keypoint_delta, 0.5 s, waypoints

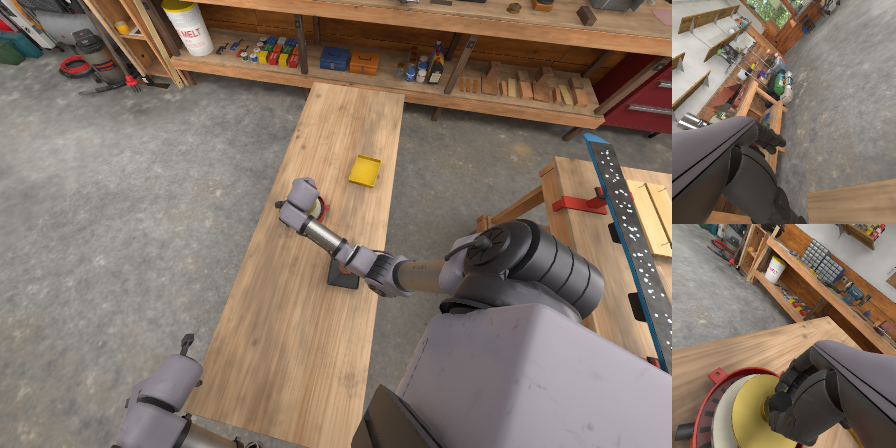R -129 735 434, -1 100 -1, -21 1 98, 20, tips 15 30 124, 22 65 125, 5 65 125, -12 43 55, -28 40 51. L -406 672 -144, -4 97 -23, 97 9 21, 96, tips 15 12 123, 26 -105 124, 5 -106 125, -16 -106 122, -40 -102 103. Base. Camera 831, 0 91 41, 100 0 0

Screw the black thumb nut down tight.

R499499501474501525528501480t501511497i500495499m500495498r500499501l500500500 L500500501500500499500501499 B500500500
